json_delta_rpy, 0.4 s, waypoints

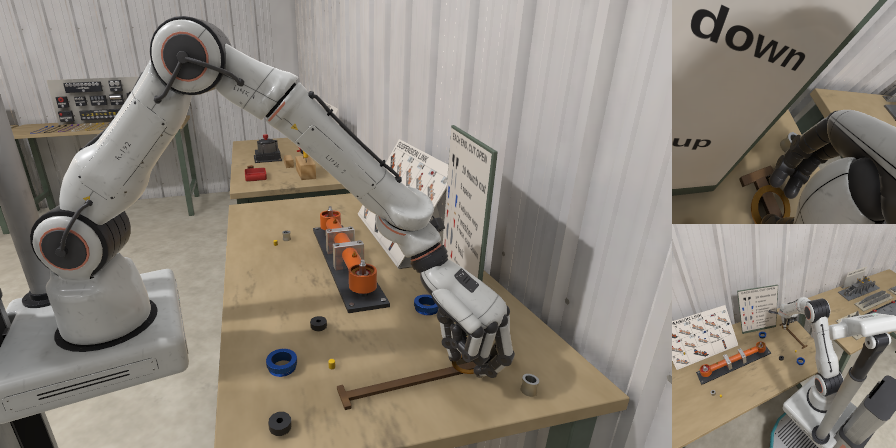R 654 -299 28, -1 1 -100, 49 -87 -1, 30, tips 21 41 176, 34 93 178, 9 91 177, -14 57 89, -30 56 81. Base. Camera 201 -772 549, 36 85 -38, 92 -40 -3

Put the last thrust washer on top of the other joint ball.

{"arm": {"position": {"x": -1.2, "y": 0.2, "z": 0.2}, "rotation": {"roll": 0.0, "pitch": 0.1, "yaw": 0.0}, "grip": 0.10, "thumb": {"thumb_x": 0.0, "thumb_y": 5.0, "thumb_z": -1.0}, "index": {"index_x": 0.0, "index_y": -3.9, "index_z": -0.2}, "middle": {"middle_x": 0.0, "middle_y": -3.5, "middle_z": -0.8}, "ring": {"ring_x": -0.3, "ring_y": 1.5, "ring_z": -3.0}, "little": {"little_x": 0.1, "little_y": 1.0, "little_z": -2.0}}}
